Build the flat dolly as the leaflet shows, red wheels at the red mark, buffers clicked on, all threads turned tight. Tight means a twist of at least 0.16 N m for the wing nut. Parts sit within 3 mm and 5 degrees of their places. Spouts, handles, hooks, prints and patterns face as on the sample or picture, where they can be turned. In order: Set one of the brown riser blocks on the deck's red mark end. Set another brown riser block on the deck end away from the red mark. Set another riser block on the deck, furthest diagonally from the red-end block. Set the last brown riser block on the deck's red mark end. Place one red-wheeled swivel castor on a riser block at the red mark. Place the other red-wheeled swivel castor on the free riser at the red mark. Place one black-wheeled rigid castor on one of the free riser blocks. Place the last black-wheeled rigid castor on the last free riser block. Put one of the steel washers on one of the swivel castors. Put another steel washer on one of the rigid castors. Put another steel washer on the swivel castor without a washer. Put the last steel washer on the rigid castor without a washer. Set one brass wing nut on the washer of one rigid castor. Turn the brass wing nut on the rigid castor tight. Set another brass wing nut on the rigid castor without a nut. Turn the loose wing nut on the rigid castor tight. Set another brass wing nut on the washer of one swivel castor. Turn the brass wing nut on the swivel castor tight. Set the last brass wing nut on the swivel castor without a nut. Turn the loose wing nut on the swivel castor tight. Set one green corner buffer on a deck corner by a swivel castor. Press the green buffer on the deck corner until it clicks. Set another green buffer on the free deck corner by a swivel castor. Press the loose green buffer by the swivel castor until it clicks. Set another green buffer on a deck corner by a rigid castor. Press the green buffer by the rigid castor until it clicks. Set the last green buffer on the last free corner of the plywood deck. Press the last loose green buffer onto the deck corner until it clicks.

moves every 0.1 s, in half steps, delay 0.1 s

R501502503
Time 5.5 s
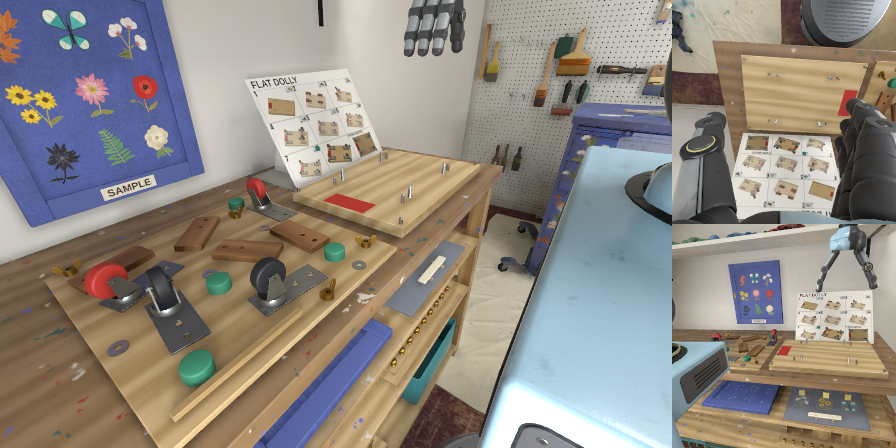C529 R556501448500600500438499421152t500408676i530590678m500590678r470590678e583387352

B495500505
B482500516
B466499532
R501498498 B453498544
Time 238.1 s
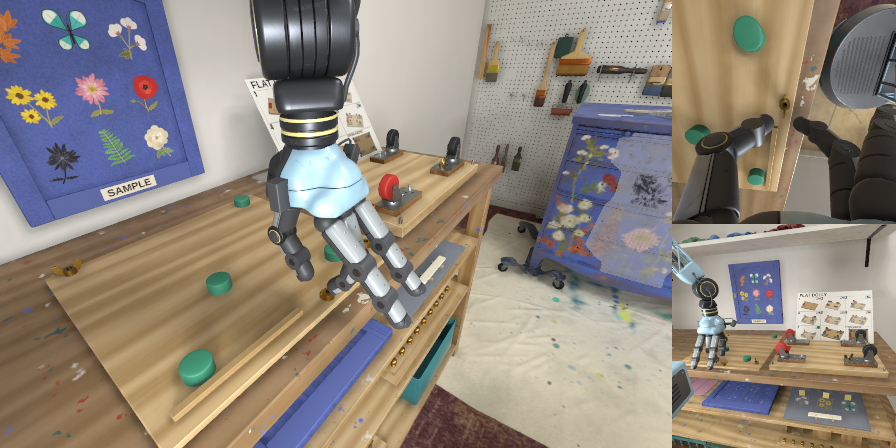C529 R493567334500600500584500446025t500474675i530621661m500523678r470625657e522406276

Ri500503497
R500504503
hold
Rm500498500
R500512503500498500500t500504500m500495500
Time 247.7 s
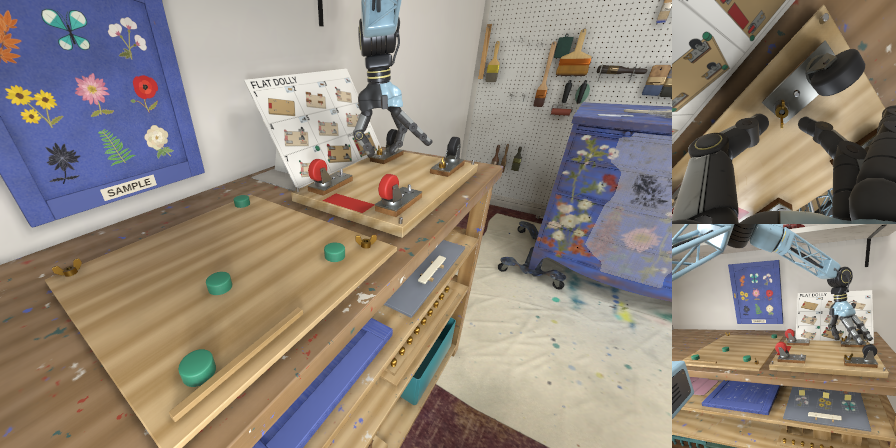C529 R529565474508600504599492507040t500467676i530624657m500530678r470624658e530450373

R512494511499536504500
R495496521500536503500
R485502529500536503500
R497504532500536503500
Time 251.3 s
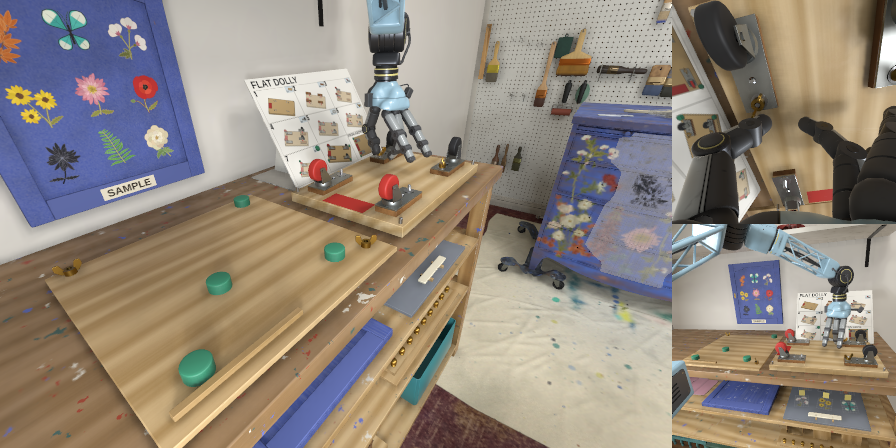C529 R528564468500600500560500420035t500471675i530625657m500530678r470625657e524452369

R506504543t500495501
R519504535t500495501
R522502525t500495501
R515502510
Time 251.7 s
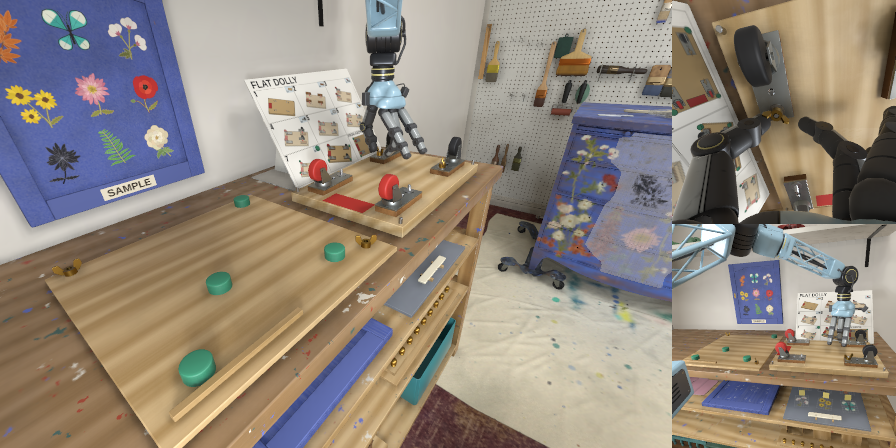C529 R529565475500600500561500420039t500468676i530625657m500530678r470625657e528457375

hold
R499504502
hold
Rt500501500
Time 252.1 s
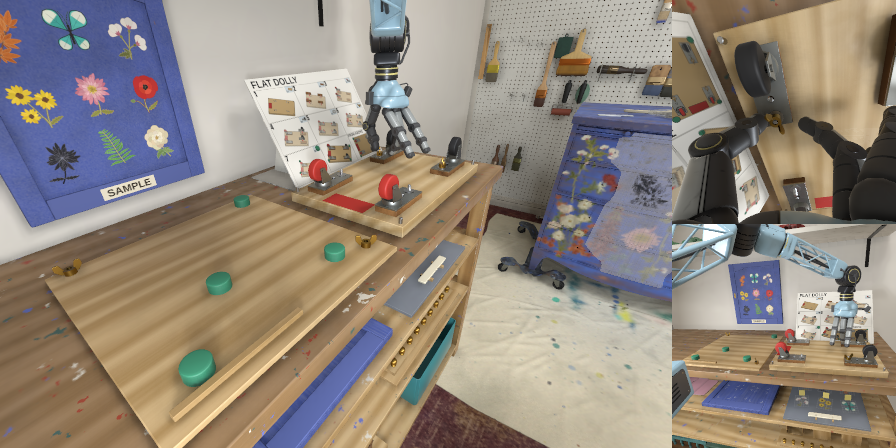C529 R530565475500600500560500420042t500465676i530625657m500530678r470625657e528457375

hold
R504502505
R511502508t500502499
R521502508t500503499
R536504501
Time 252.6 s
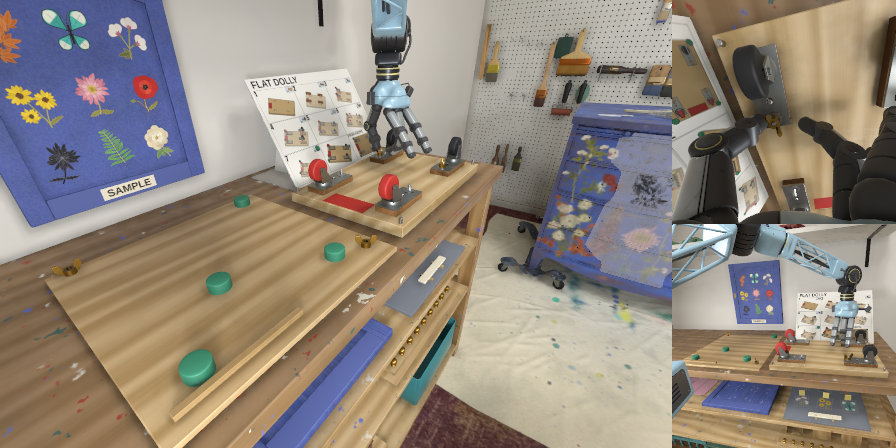C529 R532565476500600500560500420042t500465676i530625657m500530678r470625657e528456375

R538504488
R528502473t500504499
R511502464
R492504463
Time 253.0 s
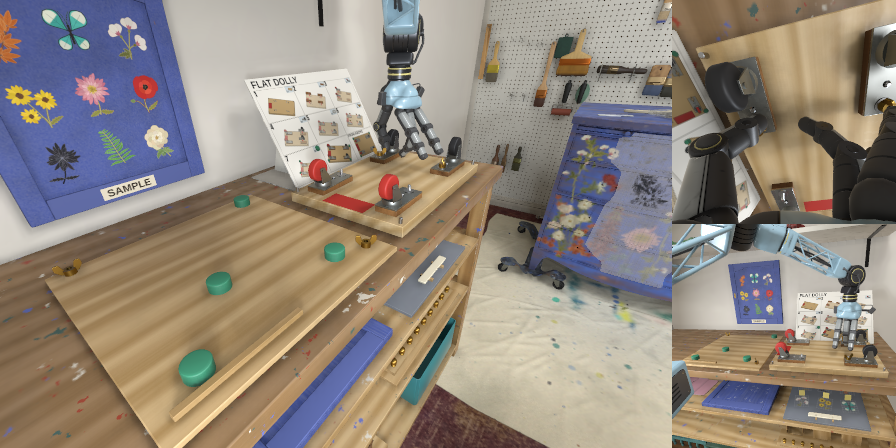C529 R538565472499600500560501420041t500466676i530625657m500530678r470625657e530453374

R477502467e451452424
R463504479t500503500
R456504493
R455504512
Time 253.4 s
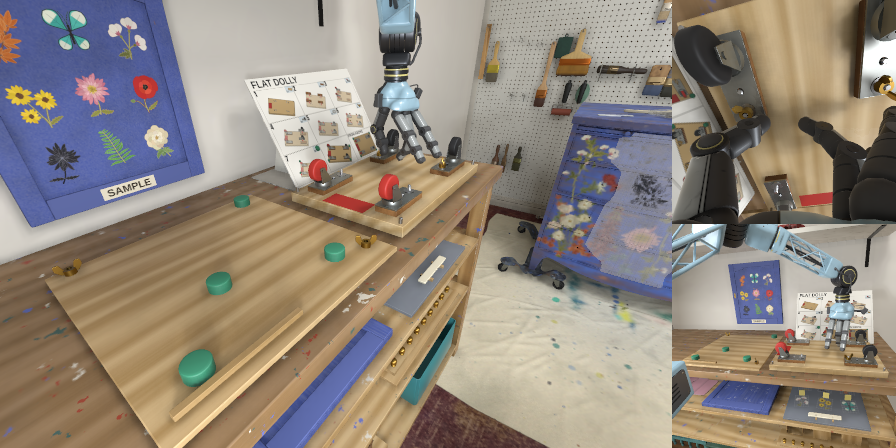C529 R534565465500600501560501420037t500470675i530625657m500530678r470625657e526449369

R462504527t500498500
R474504540t500497501
R491504548t500496501
R508504547t500495501
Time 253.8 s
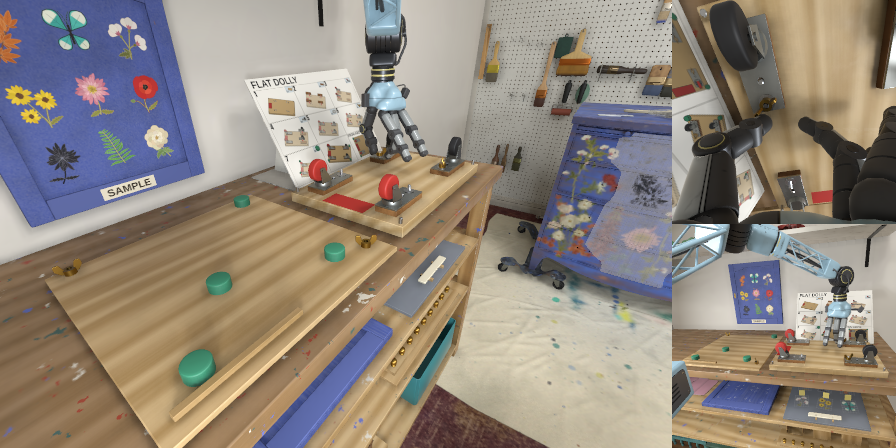C529 R527565471500600500560500420035t500471675i530625657m500530678r470625657e525455371

R523504540t500494501
R537502528
R544502514t500496501
R542502495
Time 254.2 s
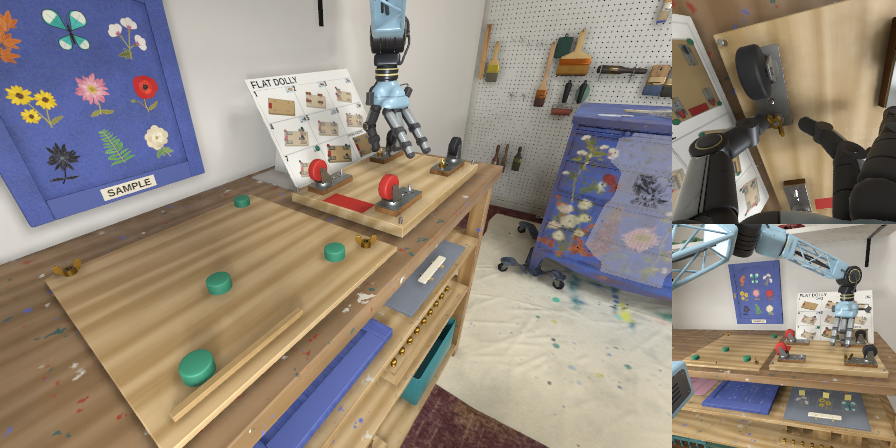C529 R532565476500600500561500420041t500466676i530625657m500530678r470625657e528457375

R535504481
R523504467t500502500
R508504461
R488502462t500504499
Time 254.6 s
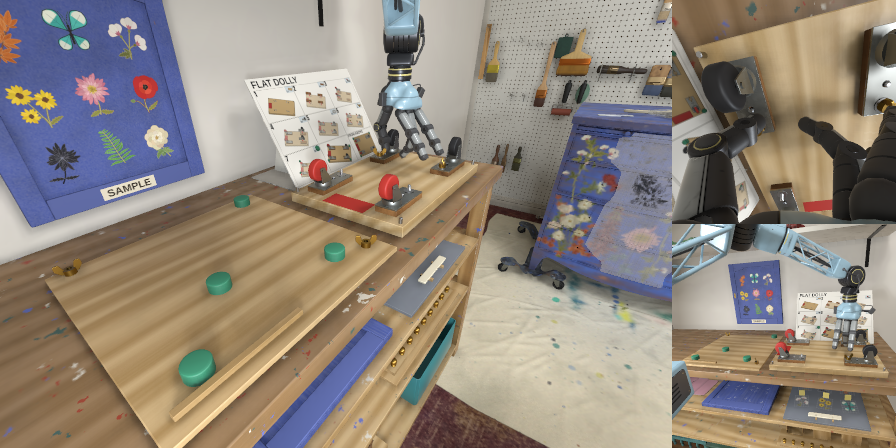C529 R539565471499600501560501420044t500463677i530625657m500530678r470625657e530453374

R473502469t500505499
R459504481t500505499
R455504498
R454502517e460486453
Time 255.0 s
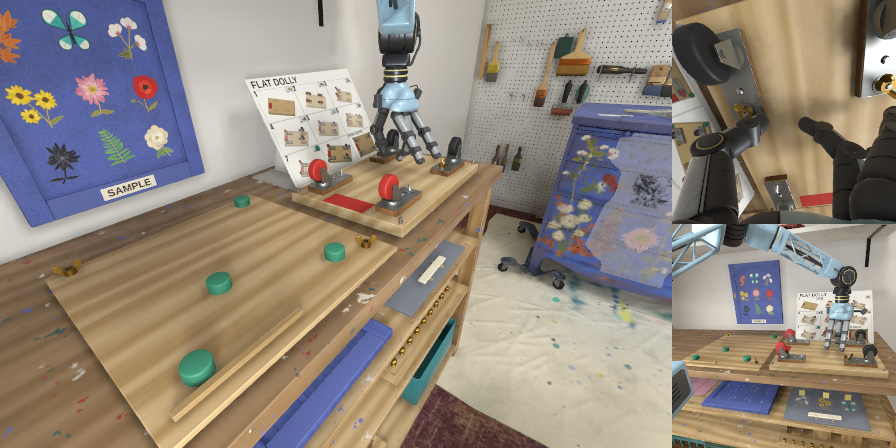C529 R534565465500600501560501420038t500469676i530625657m500530678r470625657e526449369

R462504530
R476504537t500498500
R493504534t500497500
Rt500496500
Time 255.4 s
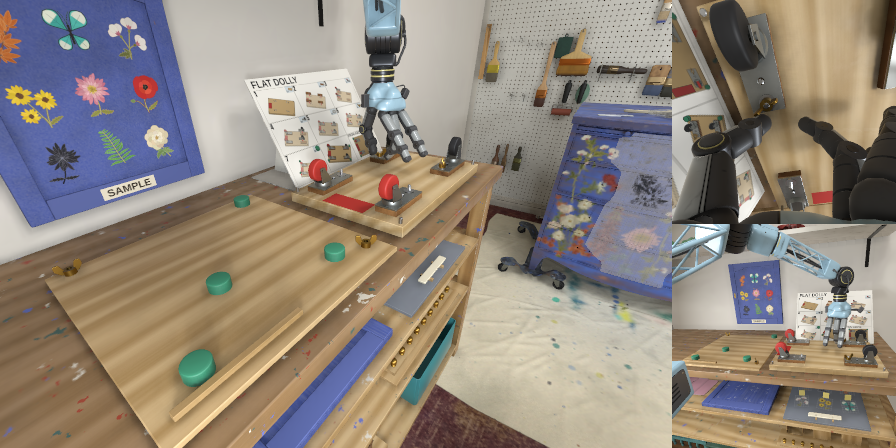C529 R527565470500600500560500420036t500471675i530625657m500530678r470625657e524454370

R503504507
Rt500496501
hold
Rt500497501
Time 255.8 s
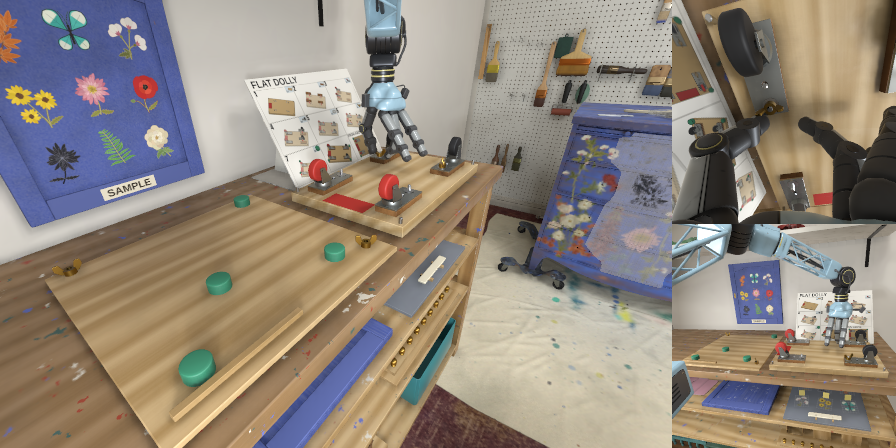C529 R528565471500600500561500420039t500468675i530625657m500530678r470625657e525455371

hold
Rt500499500m500499500
R500504507500488500500t500504500m500496500
R500504510500474500500t500508500m500492500
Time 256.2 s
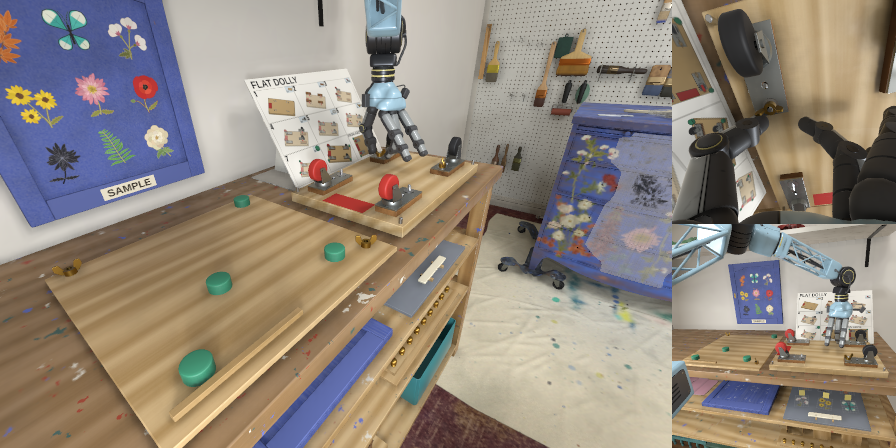C529 R528565471500600500561500421039t500467676i530625657m500530678r470625657e525455371

R499504512498466499500t500511500m500490500
R498504510498464499500t500501500i500499500m500498500
R498504510500464500500t500505499i500496503m500492498r500496503
R500504510500464500500t500509497i500493506m500486495r500493506
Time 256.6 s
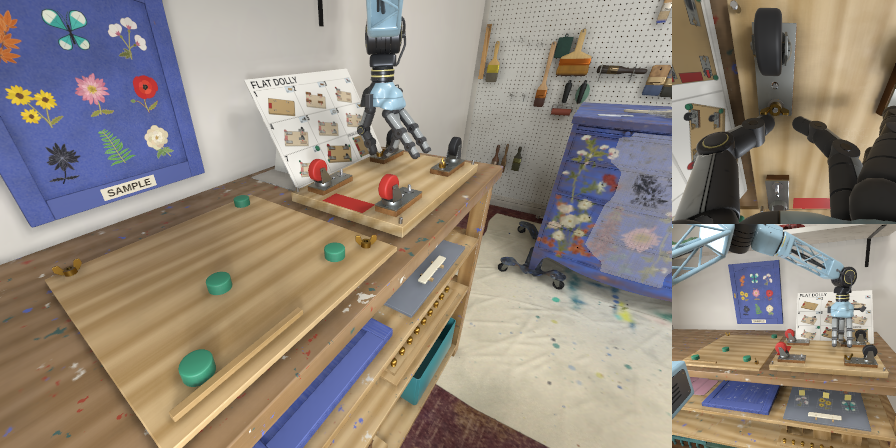C529 R528565473500600500580500440025t500474676i530623658m500522678r470624657e528454373

R499504512500464500500t500503500i500502499m500498500r500501499
R498504513500464500500t500500501m500503502
R498502510500466500500t500501500i500502499m500500501r500502498
R499502512500466500500t500507498i500496504m500489496r500493506
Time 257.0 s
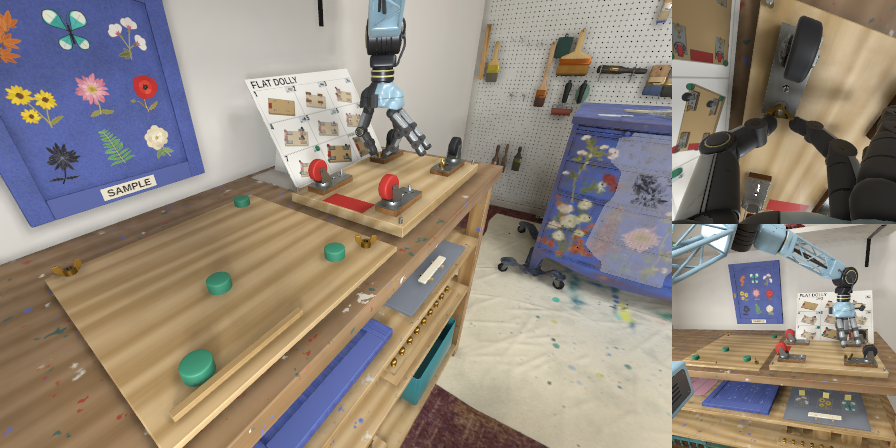C529 R528566474500600500592500460017t500478675i530624657m500518677r470624658e530453375

R501502513500464500500t500510496i500492507m500483493r500493506
R498504513500464500500i500492507m500484494r500492506
R495502514500464500500t500496502i500499501m500504502r500505496e480458459
R497502515503464500500t500493504i500505495m500512505r500508493
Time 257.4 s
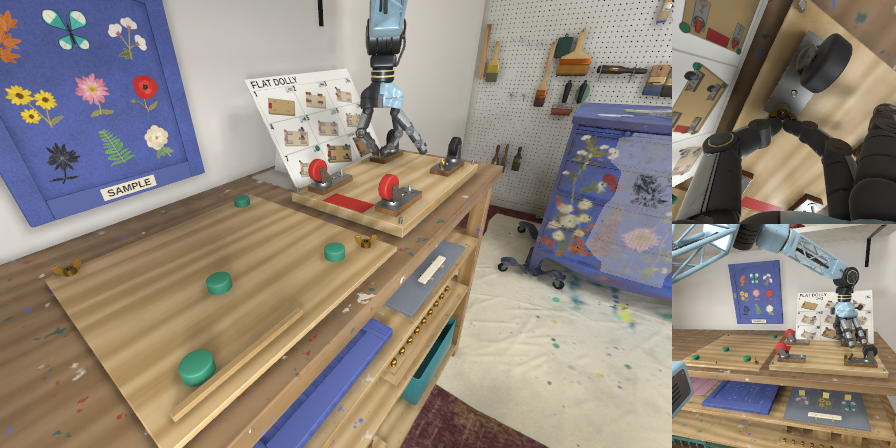C529 R528566475500600499599500485000t500485672i530617664m500508674r470616664e533453376

R497504518502464501500t500492504m500514505
R502504518500466500500t500492503i500505496m500512504
R502506521500466500500t500493503m500511504
R501506523501466498500m500512504r500503497
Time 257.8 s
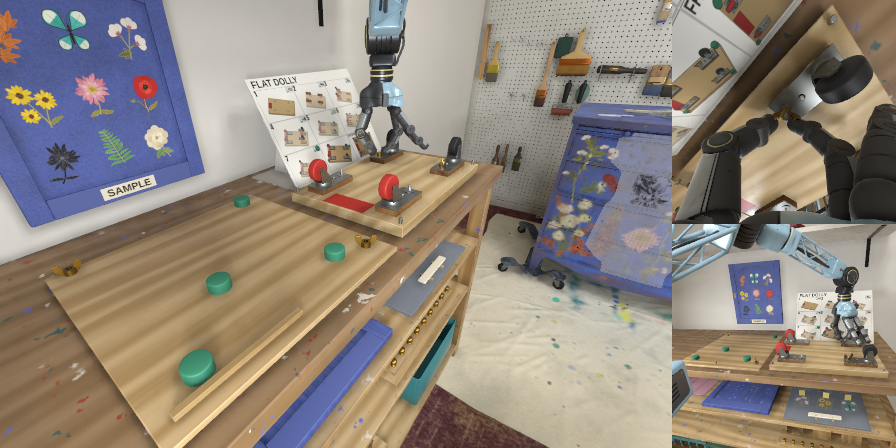C529 R527565475500600500599500514016t500477677i530620661m500516677r470620661e535452378

R502506521500476500500i500505496r500503497
R504508512500488500500t500502500i500504496r500503497
Rt500503499i500503497m500501500r500503497
Rt500505498m500496499r500503497
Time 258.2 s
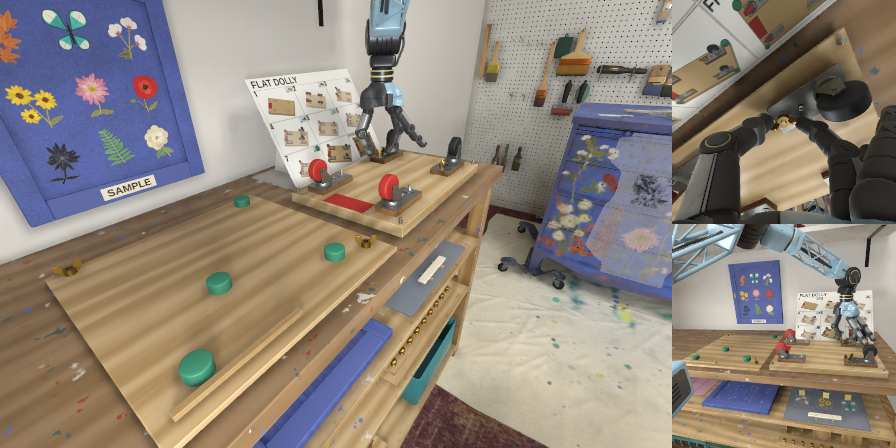C529 R528566478500600500597500525029t500473678i530624658m500526680r470619662e537453379

Rt500506498m500493498r500503497
R499502504500502500500t500506497r500503497
R499502504500504500500t500506497m500494498r500503497
R499502504500516500500t500506498
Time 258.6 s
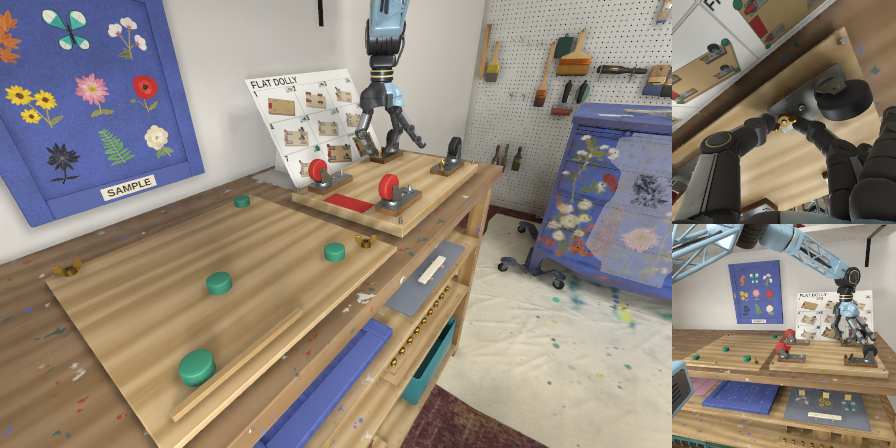C529 R528566477500600500597500524021t500477677i530625657m500521679r470617664e537452379

R499502504500540500500t500505498m500496498r500505496
R499502504500556500500m500497499r500506495
R499502504500556500500t500503499m500499500
R498504503500548500500m500501501r500505496
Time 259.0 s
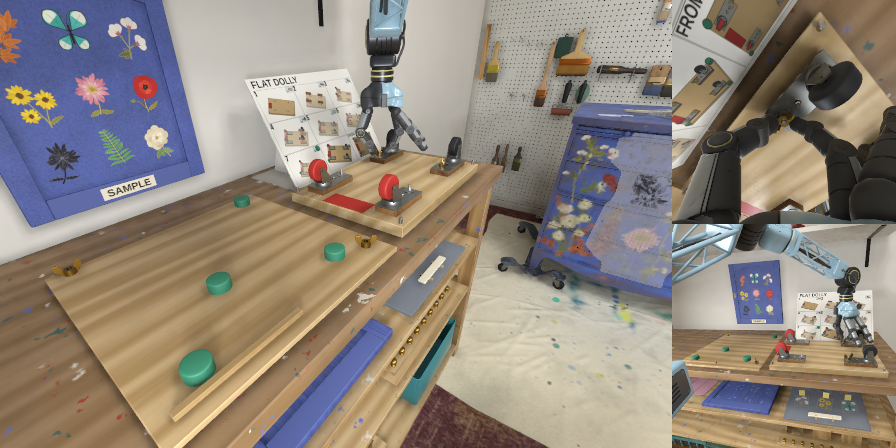C529 R528566477500600500600500495013t500481675i530625657m500517677r470619662e535454378

R499504504500542500500t500501500r500505496
R498504506500538500500t500499501r500505496
R500502507500534500500t500498501r500503497
R499504504500528500500t500498501
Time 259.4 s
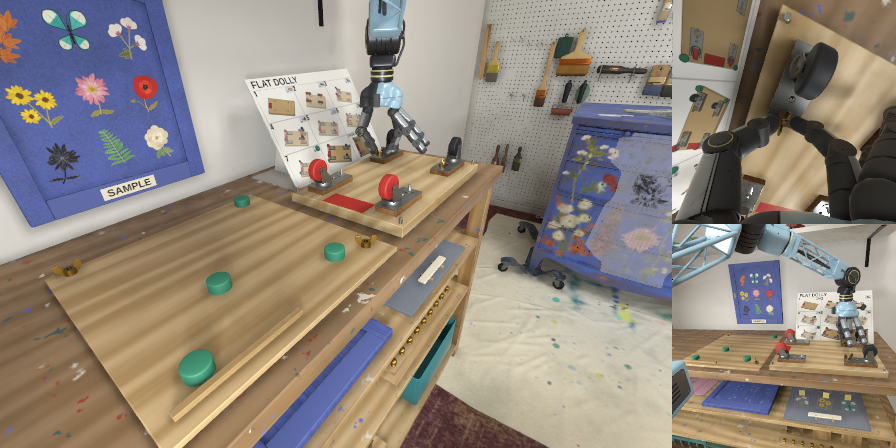C529 R528566478500600500594500465014t500481675i530625657m500518678r470623659e532455378

R498504503500524500500
R498502503500524500500
R499502504500524500500
R499504504500524500500t500499500
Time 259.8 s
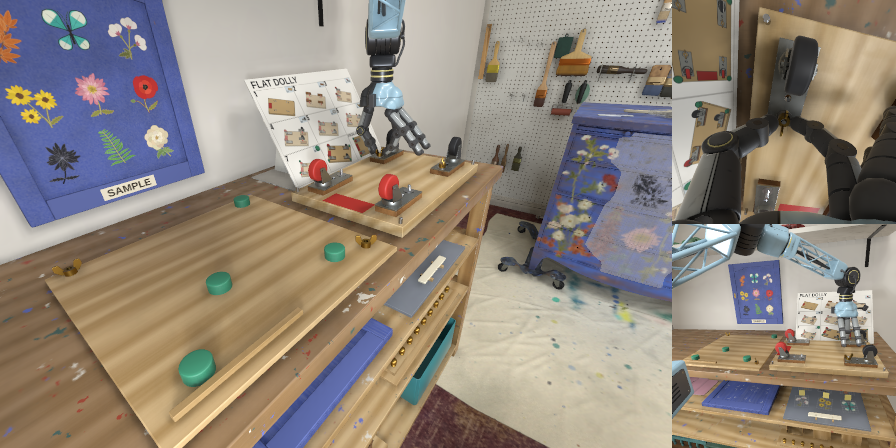C529 R528566477500600500586500448015t500480676i530625657m500518678r470624657e531456377

R499504504500524500500e461470451
R498502506500524500500
R498502506500524500500
R499502504500522500500
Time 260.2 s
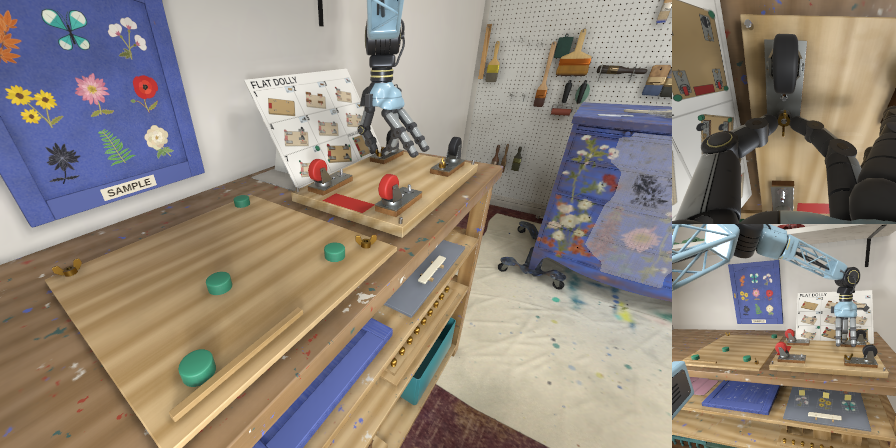C529 R528566477500600500575500434016t500479676i530625657m500519678r470624657e529458376

R499504504500522500500
R499504504500524500500
R499504504500524500500
R498504503500524500500
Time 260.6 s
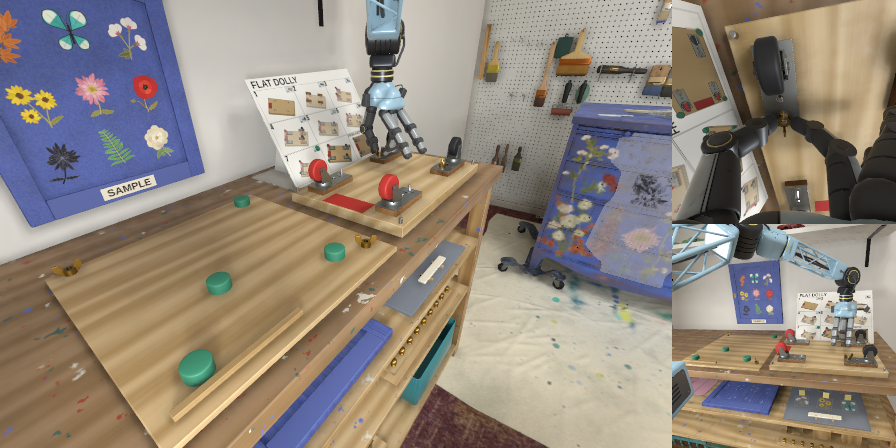C529 R528566477500600500561500421016t500479676i530625657m500519678r470624657e528459376

R498502503500524500500
R498502506500520500500
hold
hold
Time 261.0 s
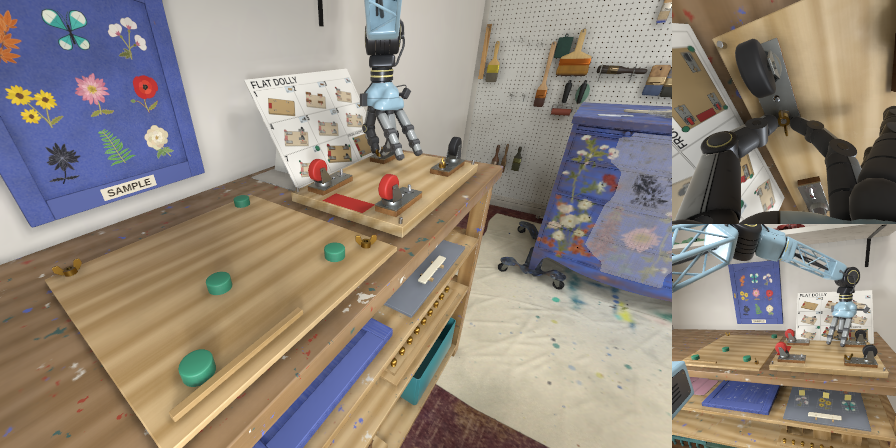C529 R528566477500600501550500413016t500479676i530625657m500519678r470624657e527460376

hold
R499502504500486500500t500497500m500503500
R499504504500476500500t500493500m500506500
R499502504498480499500t500490500m500509500
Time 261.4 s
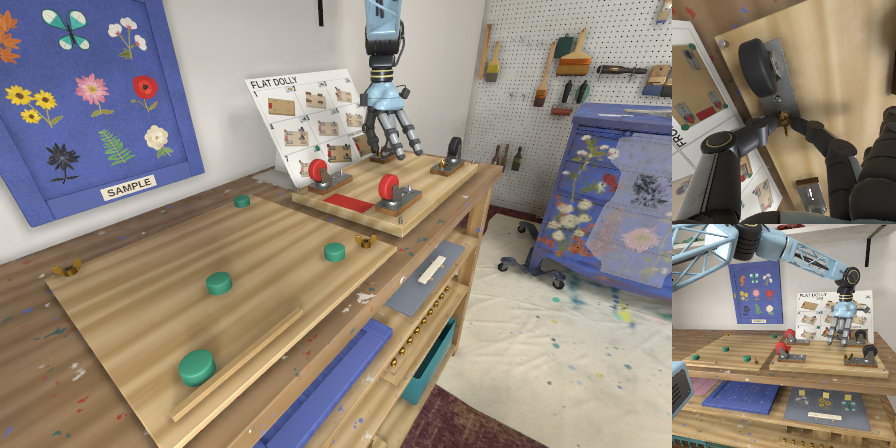C529 R528566477500600501555501417018t500478676i530625657m500520678r470624657e527460376

Rt500490500m500510500
R499502504500498500500
R499504504
hold
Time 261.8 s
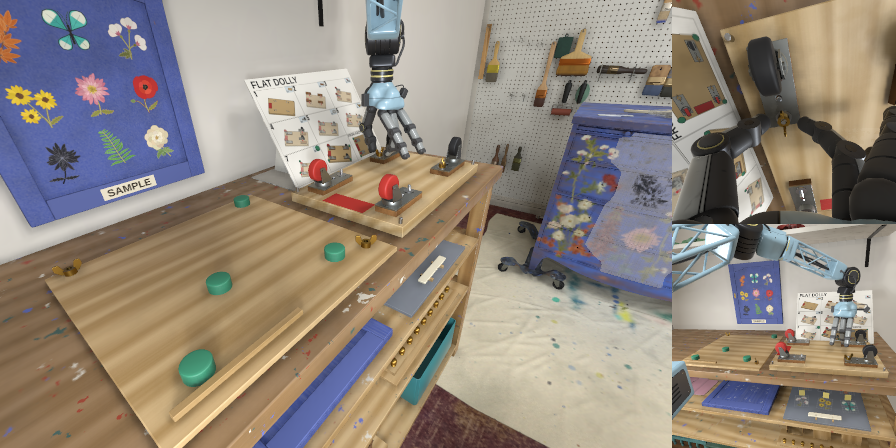C529 R528566477500600500560500420038t500468676i530625657m500530678r470624657e528459376

hold
R504502498
R509500491
R516500491
R521500498
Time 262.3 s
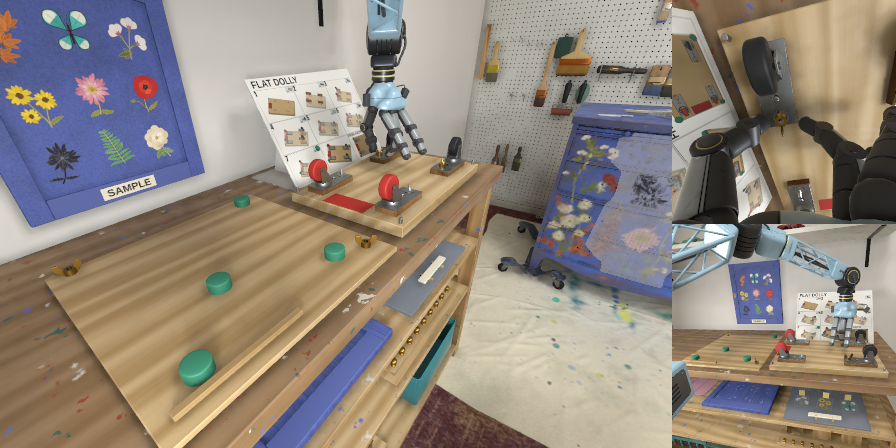C529 R529565476500600500560500420040t500467676i530625657m500531678r470624657e528458375

R530502506
R534502507
R533502494
R528502481
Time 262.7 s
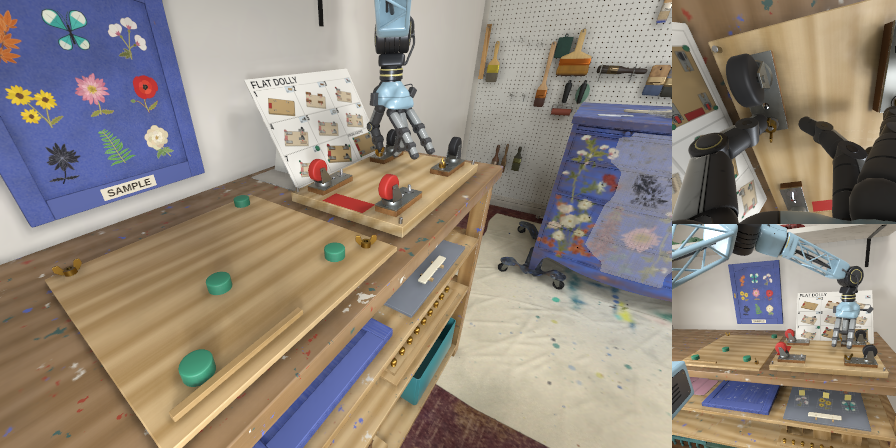C529 R535565476500600500560500420042t500466676i530625657m500531678r470624657e530455375

R516502467e461440431
R501504464t500503500
R484504467
R475502473t500504500
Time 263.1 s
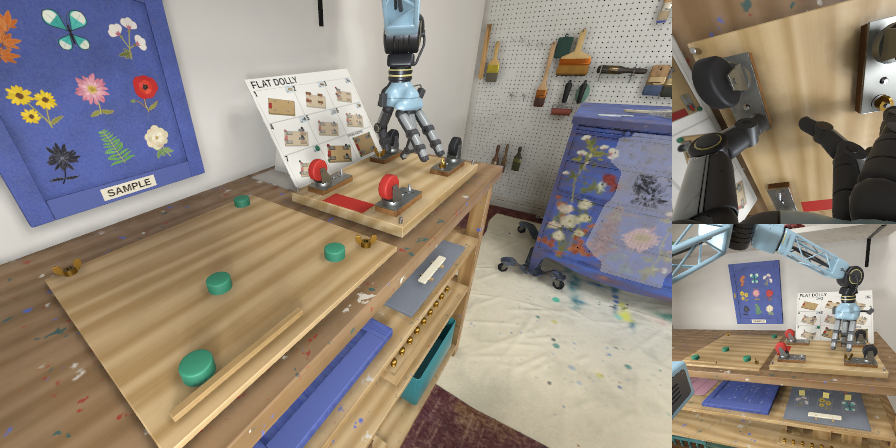C529 R538565470500600501560501420042t500465676i530625657m500531678r470624657e528451372

R461504485t500504499
R449504493
R442506506
R443508519t500494502
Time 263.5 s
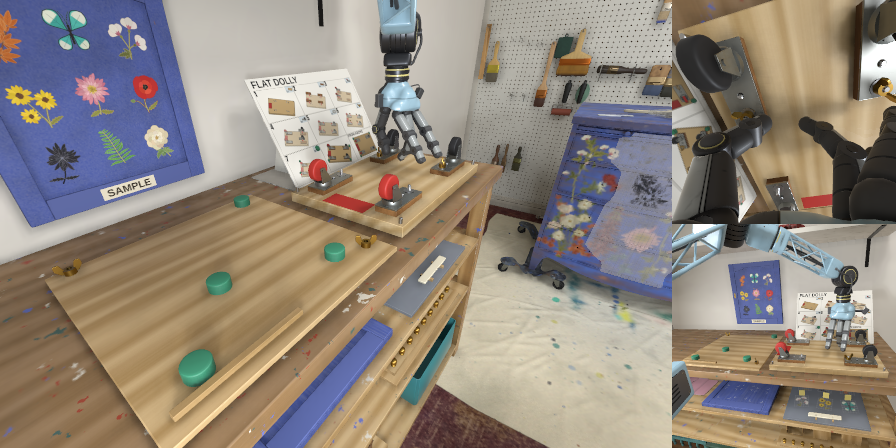C529 R535565466500600501558501419033t500475674i530625657m500531678r470624657e526450369

R466510535t500488504
R490506539t500491502
R504500525t500496501
R503502510
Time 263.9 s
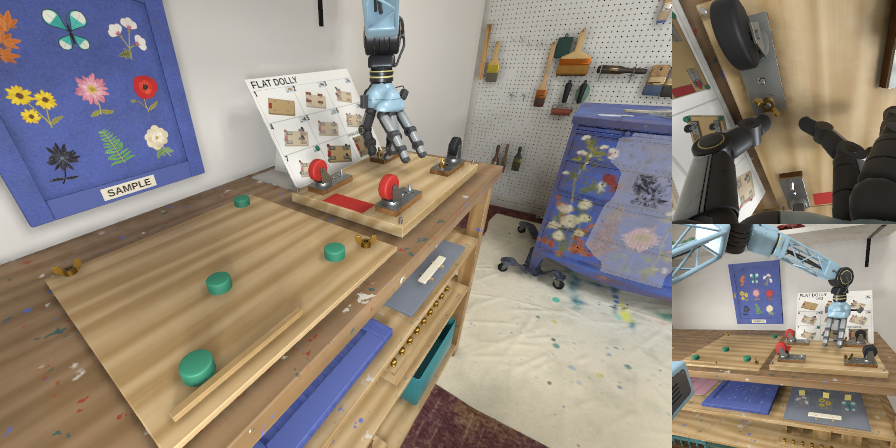C529 R527565470500600500560500420039t500469676i530625657m500531678r470624657e525455371

R504502505
R502502504
hold
hold
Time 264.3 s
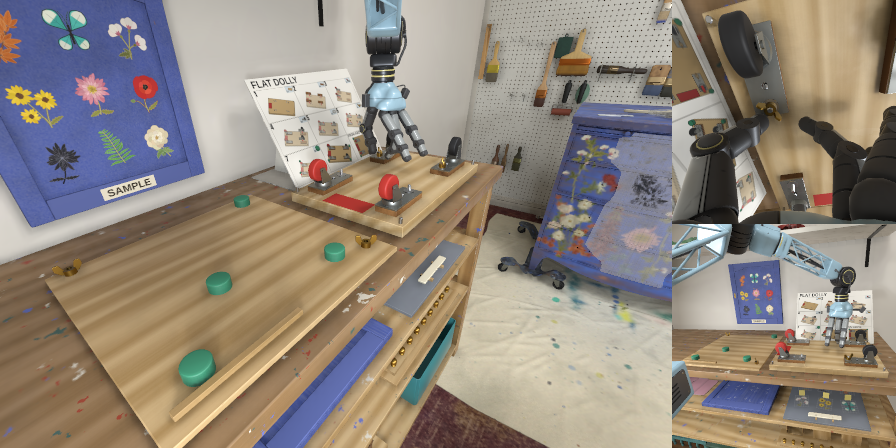C529 R528565471500600500560500420040t500467676i530625657m500531678r470624657e525455371

R498502513
R501502523
R513504531
R523504530
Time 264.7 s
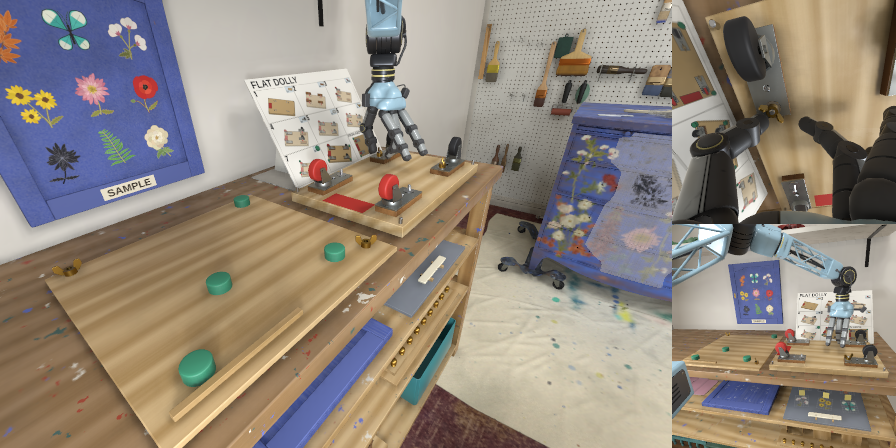C529 R528565473500600500560500420040t500467676i530625657m500531678r470624657e526456373

R531502522
R542502510
R548502497t500502499
R551504490
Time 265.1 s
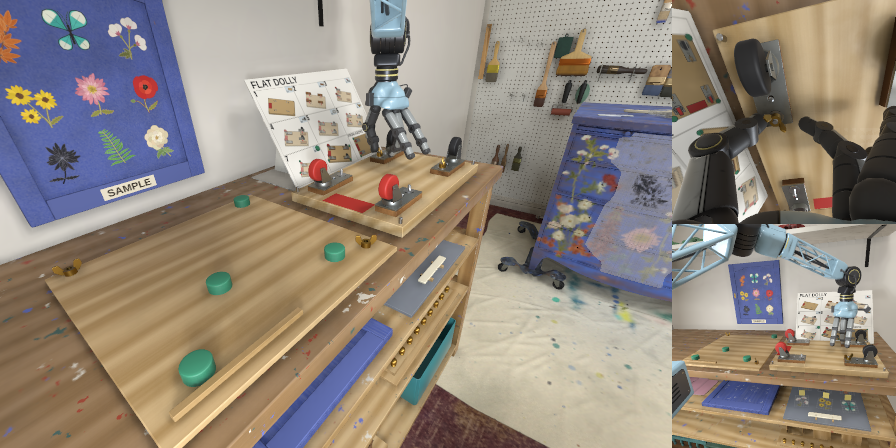C529 R531565475499600500562500421044t500463677i530625657m500531678r470624657e529456375

R547504482t500510498
R537506479t500517497
Rt500523496
R518506495t500528496
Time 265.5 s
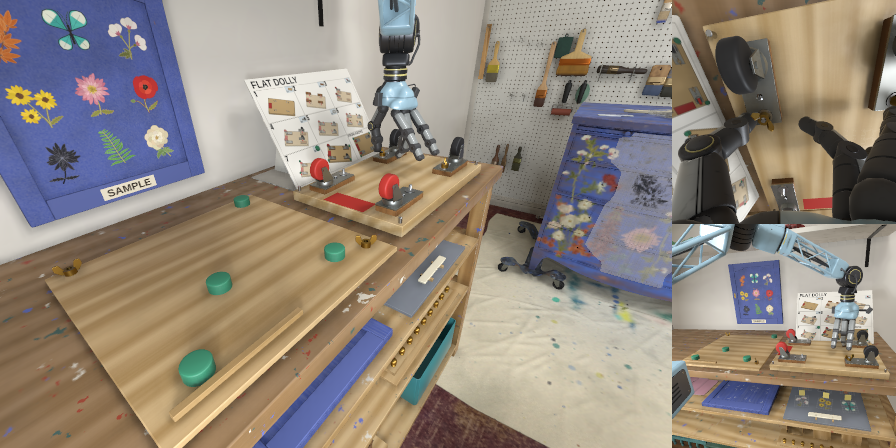C529 R535565472499600501563502422058t500449678i530625657m500531678r470624657e529452373

Rt500531495
R516504499t500533494
R514504498t500533492
Rt500533491
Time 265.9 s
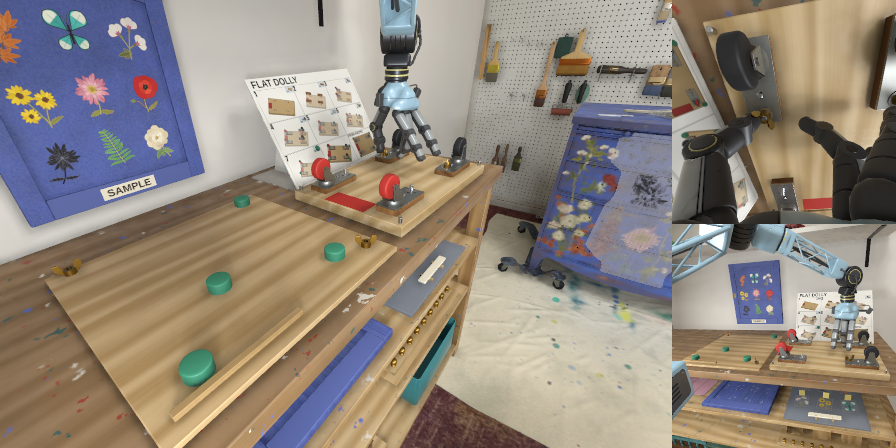C529 R536565472499600501562501422051t500456677i530625657m500531678r470624657e529452373

Rt500532491
Rt500525492
hold
hold
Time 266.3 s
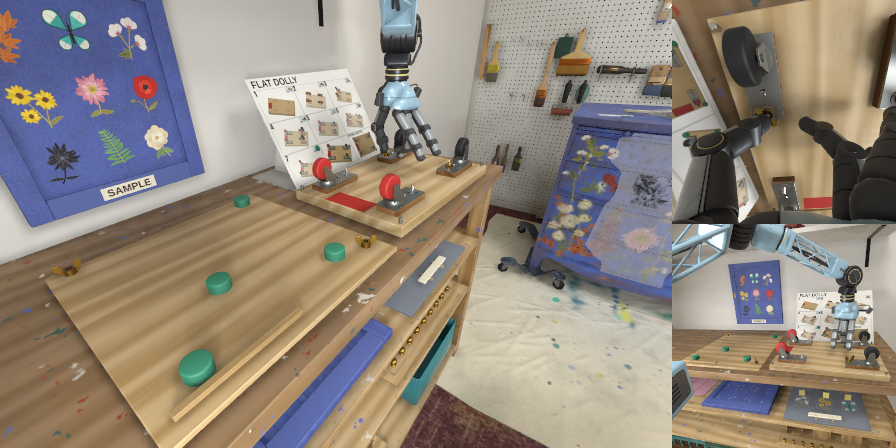C529 R536565472499600501562502421037t500470675i530625657m500531678r470624657e529452373

Rt500519493
Rt500517494
Rt500515495
Rt500514495
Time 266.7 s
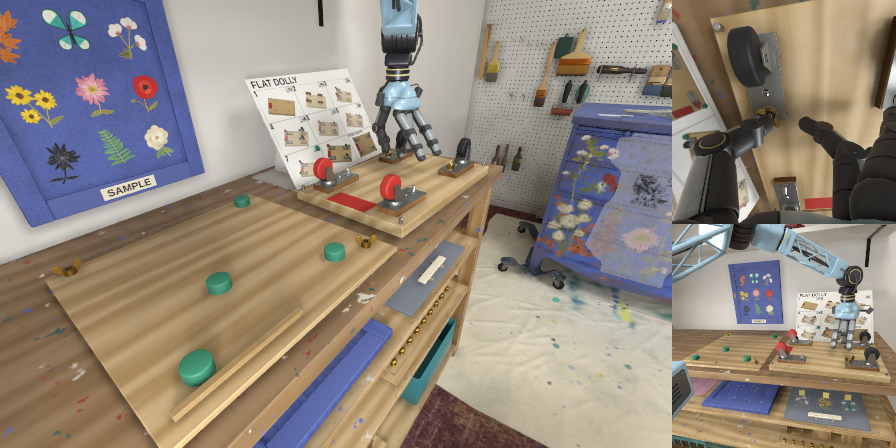C529 R537565472499600501561502421034t500474674i530625657m500531678r470624657e529452373

Rt500512496
Rt500511496
Rt500509497
R506506499t500507498
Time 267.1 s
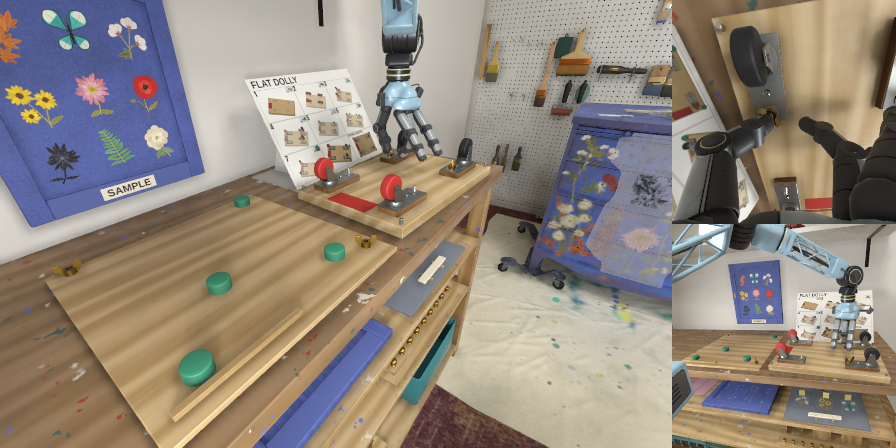C529 R537565472499600501561501421033t500475674i530625657m500531678r470624657e529452373

Rt500506498
Rt500504499
Rt500503499
Rt500502499
Rt500500499
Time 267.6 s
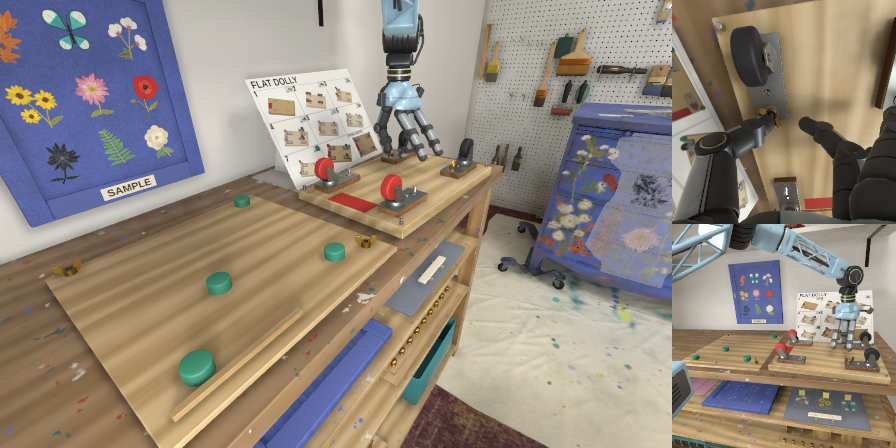C529 R538565471500600501560501420033t500475674i530625657m500531678r470624657e529452373

R497506505t500499500
R493506507t500498501
R489504509t500496502
R487504508t500494502e465474456
